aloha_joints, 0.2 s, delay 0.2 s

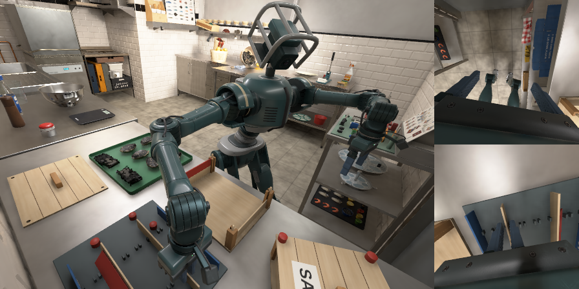R joints 70 79 -69 68 -94 90 -26, 419 -607 48, 1 0 -100, 26 -97 0, 15. L joints 99 19 -86 89 -82 97 -109, 463 36 153, 0 0 -100, 0 -100 0, 110. Torso joints 383. Base. Camera 636 -716 543, -69 52 -51, 56 82 8
[1.719, 0.330, -1.505, 1.553, -1.431, 1.687, -1.905, 1.00, 1.229, 1.373, -1.209, 1.191, -1.642, 1.564, -0.452, 0.13, 0.383, 0.000, 0.000, 0.000]

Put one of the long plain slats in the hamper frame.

[1.720, 0.330, -1.505, 1.552, -1.431, 1.687, -1.905, 1.00, 1.210, 1.370, -1.215, 1.187, -1.637, 1.540, -0.457, 0.13, 0.383, 0.000, 0.000, 0.000]
